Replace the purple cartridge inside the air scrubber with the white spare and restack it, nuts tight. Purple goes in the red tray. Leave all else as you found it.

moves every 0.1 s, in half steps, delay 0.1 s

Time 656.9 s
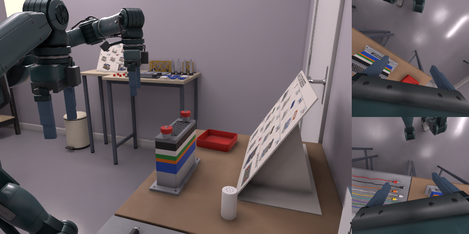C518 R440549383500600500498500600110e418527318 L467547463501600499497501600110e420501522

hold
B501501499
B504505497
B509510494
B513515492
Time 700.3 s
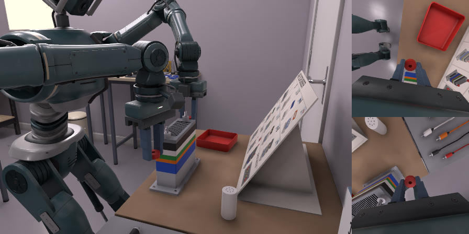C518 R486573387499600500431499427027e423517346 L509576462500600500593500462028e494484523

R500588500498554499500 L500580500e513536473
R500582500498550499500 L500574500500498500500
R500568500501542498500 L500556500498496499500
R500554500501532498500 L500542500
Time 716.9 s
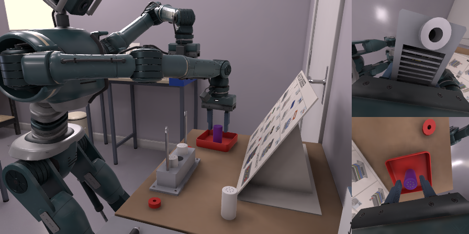C518 R536587479502600503412500547047e480523426 L507545507499600499593501464056e477482576

R499460494
R497444486500498500500
R495446466
R493466436500498500500
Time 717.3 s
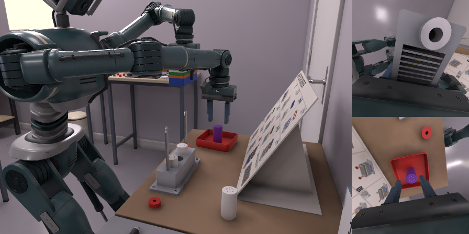C518 R536577477502600503411500546047e480518424 L507545507499600499593501464056e477482576

R492484412500496500500
R488490400
R489492395499496502500
R489496395
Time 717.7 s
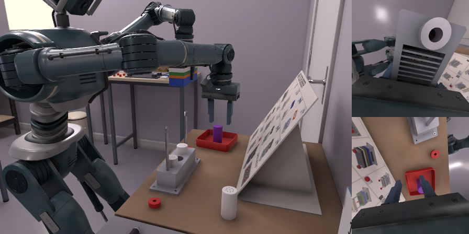C518 R535573457502600503410501544047e479514406 L507545507499600499593501464056e477482576

R487496394501498503500
R487494394502496501500
R489494395500496500500
R489494395
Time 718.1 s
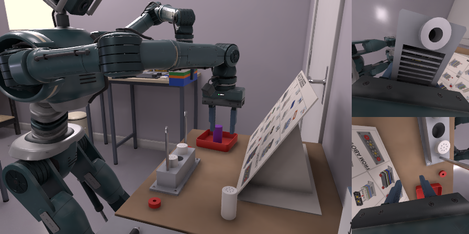C518 R533572433502600504409500542047e472513388 L507545507499600499593501464056e477482576

R489494395499496502500
R490494394
R490496394500496500500e459492452
R489496395e463496457
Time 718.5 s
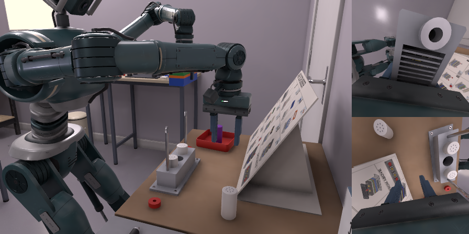C518 R531571409501600503408500539047e464513374 L507545507499600499593501464056e477482576

R489494395500498500500e465504461
R489494395500496500500e467502467
R488502407
R492514424498498499500
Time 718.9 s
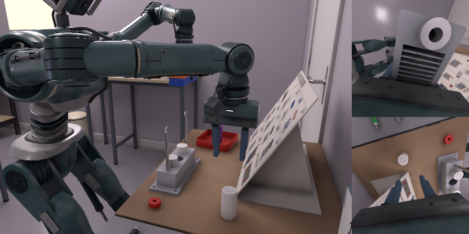C518 R529570386501600504407500537047e456513365 L507545507499600499593501464056e478482576

R496526447498498499500
R497532475500498500500
R498528492
R499518497
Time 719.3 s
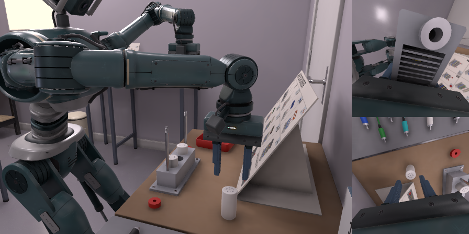C518 R528576376501600504406500535047e453516362 L507545507499600499593501464056e477482576

R500510500
R500506500
R499506502
hold
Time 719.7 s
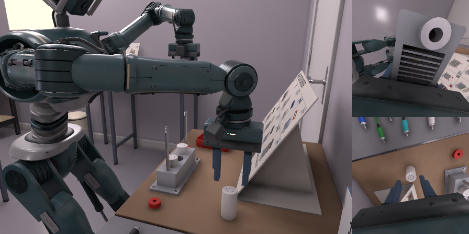C518 R528578376501600503406500535047e453517362 L507545507499600499593501464056e477482576

R500502500
hold
hold
hold
R501510503
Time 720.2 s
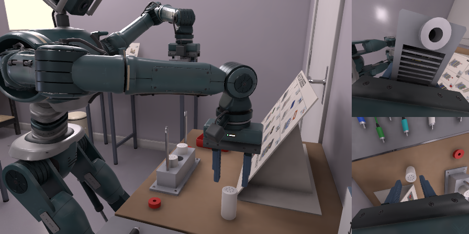C518 R528579376501600503407500535047e453517362 L507545507499600499593501464056e477482576

R502520504
R502530504
R502536501
R500530500
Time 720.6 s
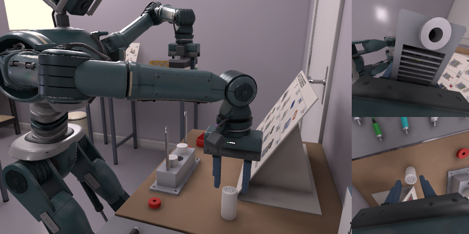C518 R529584377501600504406500535047e453519362 L507545507499600499593501464056e477482576

R500522500
R500510500
hold
R498500499500500500478
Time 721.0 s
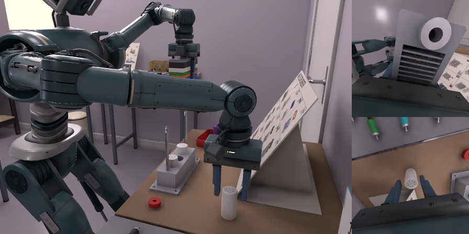C518 R529588377501600504406500535047e454521363 L507545507499600499593501464056e477482576

hold
hold
hold
hold
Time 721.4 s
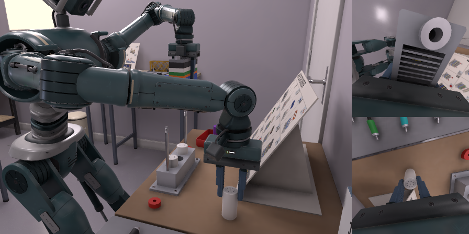C518 R528588377501600504406500535031e454521362 L507545507499600499593501464056e477482576

hold
R500500500500500500493
R500500500500500500504
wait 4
R500486500
R499472502500498500500
R491456513500494500500
R483446530500492500500
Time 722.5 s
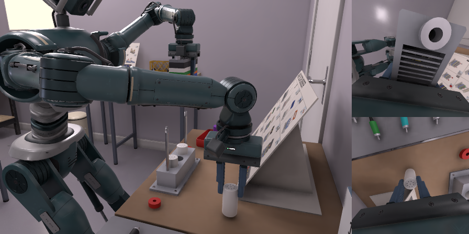C518 R529585377501600503406500535031e454520362 L507545507499600499593501464056e477482576

R472450551500492500500
R460460570500490500500
R453466577499490502500
R454468580501490503500
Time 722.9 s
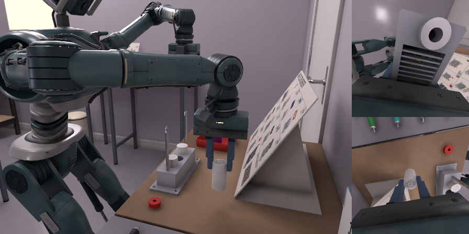C518 R522575388502600503404501528031e450515360 L507545507499600499593501464056e477482576

R454468582502488501500
R453466581502490501500e500474504
R453466581502490501500
R455468581500490500500
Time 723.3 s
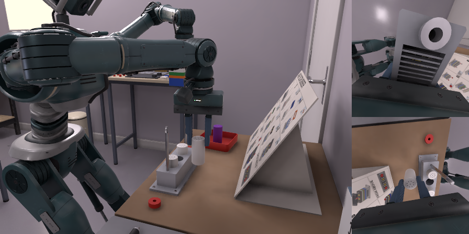C518 R510566408501600503402500520031e449509360 L507545507499600499593501464056e477482576

R459476571500490500500
R465488558502490501500
R476512542502492501500
R487534525500494500500
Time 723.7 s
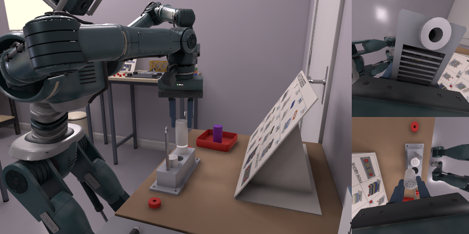C518 R502562422501600503401500512031e452507363 L507545507499600499593501464056e477482576

R495540511500496500500
R498532503
R499522502
R498514499
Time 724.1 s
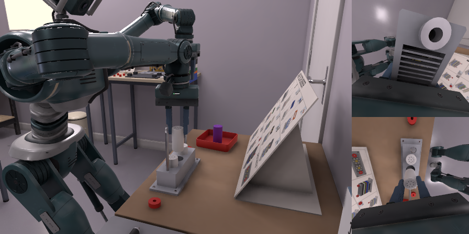C518 R500570425500600503400500510031e453510363 L507545507499600499593501464056e477482576

R500508500
R500504500
R500504500
hold
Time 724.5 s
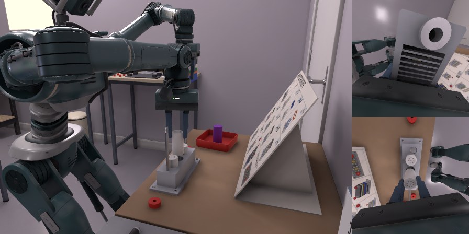C518 R500572425500600503400500510031e453511363 L507545507499600499593501464056e477482576

hold
hold
R498506499
R497514498
R497518498
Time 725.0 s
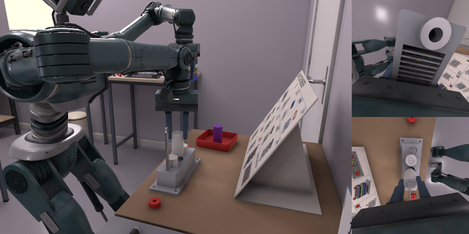C518 R500573425501600503400500510031e453511363 L507545507499600499593501464056e477482576

R499520497
R500526500
R500532500
R500536500
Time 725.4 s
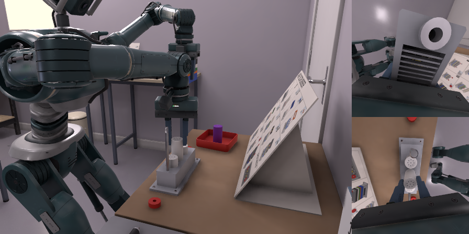C518 R500578424500600503401500510031e453514363 L507545507499600499593501464056e477482576

R500536500
R500528500
R498518499
R500508500
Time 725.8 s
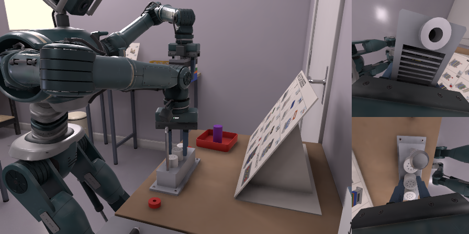C518 R500585424500600503401500510031e454517363 L507545507499600499593501464056e477482576

hold
hold
R500500500
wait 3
R500500500500500500516
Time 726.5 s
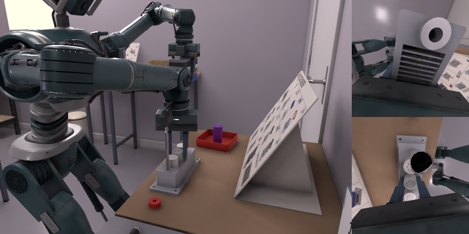C518 R500586424500600503400500510031e454518363 L507545507499600499593501464056e477482576

hold
hold
hold
hold
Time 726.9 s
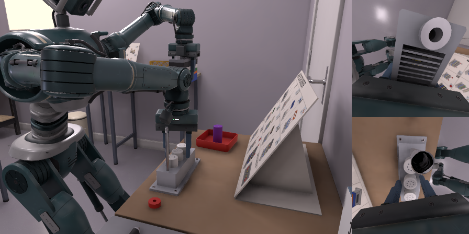C518 R500586424500600503400500510047e454518363 L507545507499600499593501464056e477482576

R500490500 L498496492
R500476500 L497496479
R498448499 L495498459
R498424499 L494498439
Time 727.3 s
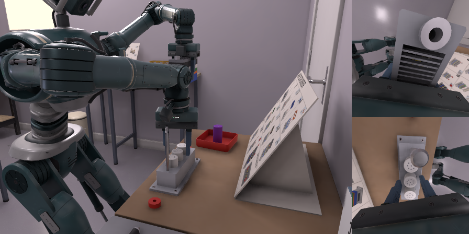C518 R500584424500600503400500510047e454517363 L507544505499600499593501464056e478481574

R495414482 L492496424
R488414464499500502500 L490496415
R479424444 L489496413
R475434427497500501529 L489496413
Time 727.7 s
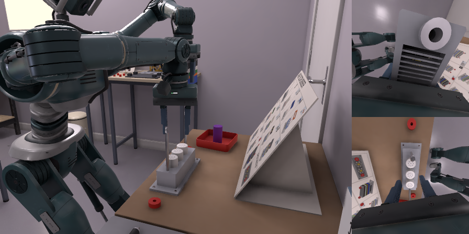C518 R499565420500600503400500510047e450509361 L506545489499600500593501464056e484477560

R472438421 L489496413
R471440420 L491498414
R471440420e440486476 L492498412499500497500
R474440419497500501500 L491498414
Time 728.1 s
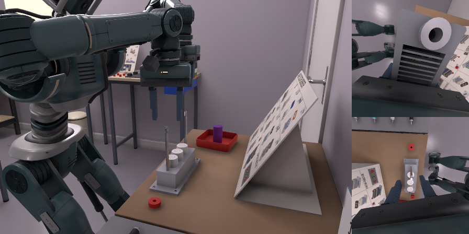C518 R493549401500600502400500510047e433506351 L504545467499600500593501464056e489476537

R476442423 L489496413
R476446430 L491496414
R481460448 L492496412
R488474466497500501500 L491496414
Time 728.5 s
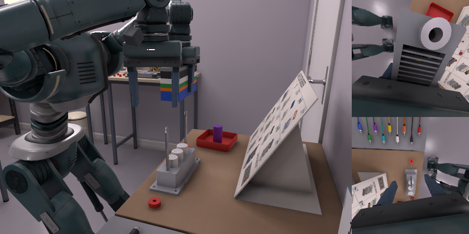C518 R488538386500600501400500510076e425505349 L502545450500600500593500464056e489477523

R495486482 L491496414
L492498416
L493504429
R500500500 L496512447
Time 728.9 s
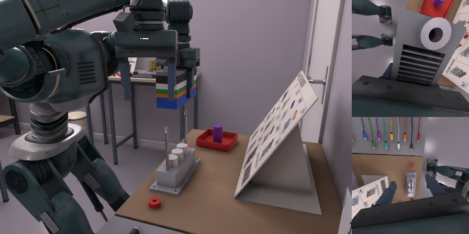C518 R486534381500600500400500510076e423505348 L500545430499600500593501464056e486481504

L498518470
L500522488
L501518498
L500512500
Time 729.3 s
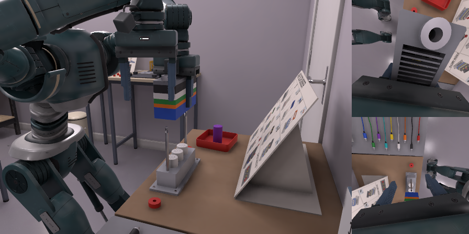C518 R487534381500600500401500510076e423505348 L500550422499600499593500464056e485486496

L500506500
L500502500
L501500503
L501500503
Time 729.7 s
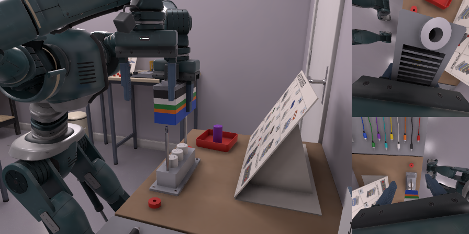C518 R487534381500600500401500510076e423505348 L499551422500600499593500464056e485487496

L500498500
hold
hold
hold
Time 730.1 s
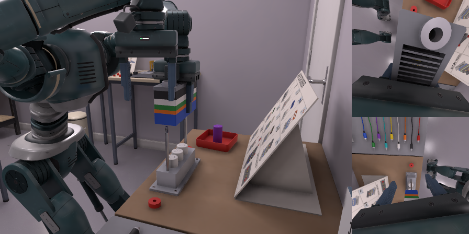C518 R487534381500600500401500510076e423505348 L500552422500600499593500464056e485487496

L499498502
L499502502
L499506502
L499508502
L499508502
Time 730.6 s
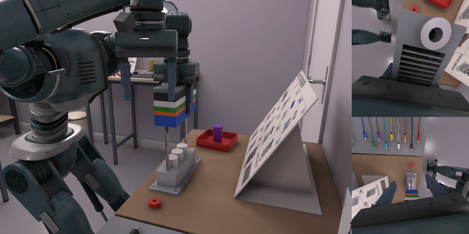C518 R487534381500600500401500510076e423505348 L499553422500600499593500464056e486487496

L500508500
L500506500
L498506499
L498508499
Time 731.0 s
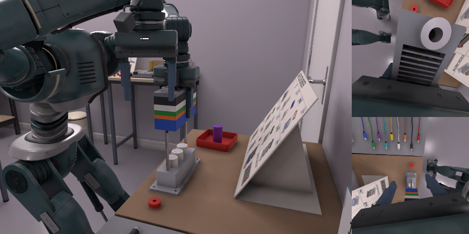C518 R487534381500600500401500510076e423505348 L499556423500600499593500464056e486488496

L500508500
L499508502
L499506502
L500504500
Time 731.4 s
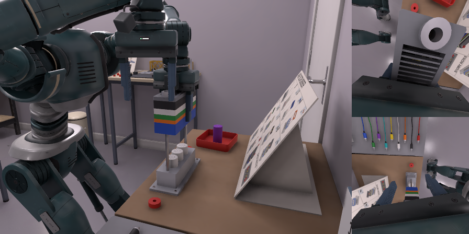C518 R487534381500600500401500510076e423505348 L499558423500600499593500464056e487489496

L500502500
hold
hold
L500508500
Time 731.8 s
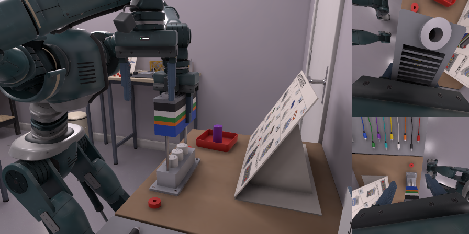C518 R487534381500600500401500510076e423505348 L499559422500600499593500464056e487489496

L500524500
L500536500
L500540500
L500544500
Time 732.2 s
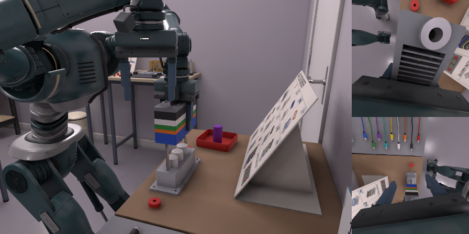C518 R487534381500600500401500510076e423505348 L499566422500600499593500464056e488492495

L500542500
L500536500
L500530500e498508492
L497526501
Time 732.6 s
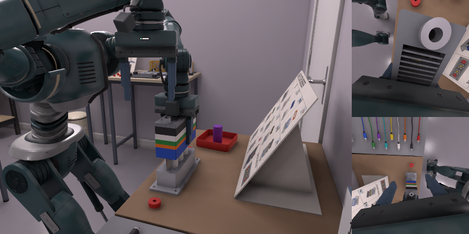C518 R487534381500600500401500510076e423505348 L500575422499600500593500464056e489496493

L497524501
L500522500
L500520500
L500518500
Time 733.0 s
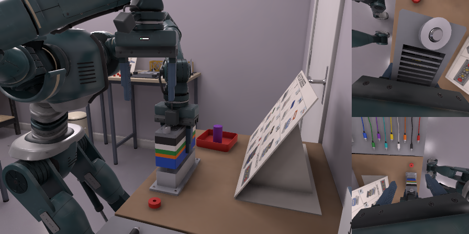C518 R487534381500600500401500510076e423505348 L499581422500600499593500464056e489499492

L500514500
hold
hold
L500502500500500500524
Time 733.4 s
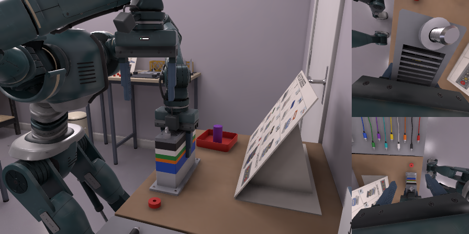C518 R486534381500600500401500510076e423505348 L499584422500600499593500464056e489500491

hold
hold
hold
L499500502
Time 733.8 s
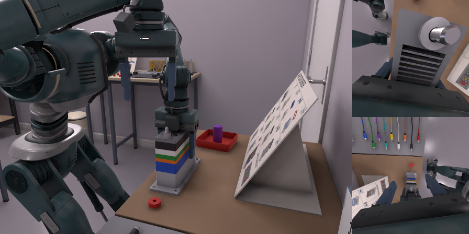C518 R486534381500600500401500510076e423505348 L499584422500600499593500464079e489501491

hold
L500498500
R501500506500496500500 L500486500
R500502512500494500500 L500466500
R501510517500492500500 L500440500
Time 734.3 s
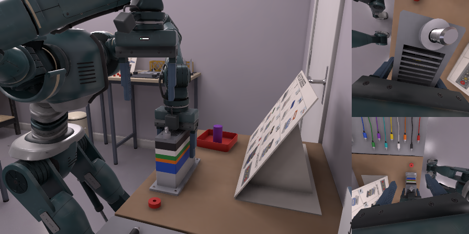C518 R487534382500600500400500508076e423505348 L499582422500600500593500464080e489499492

R501520520500490500500 L500418500
R501534517500488500500 L502404501
R501546513500488500500 L502398504
R500556507500490500500 L507400519
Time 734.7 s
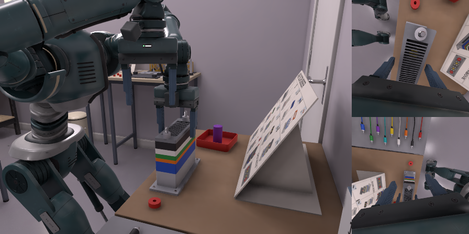C518 R487539385500600500400500501076e424506348 L499566423500600499593500464080e487492494

R500560504500490500500 L511408538
R501560503500490500500 L516430565
R501560503500490500500 L522454585
R500562500500490500500e493516496 L526480597
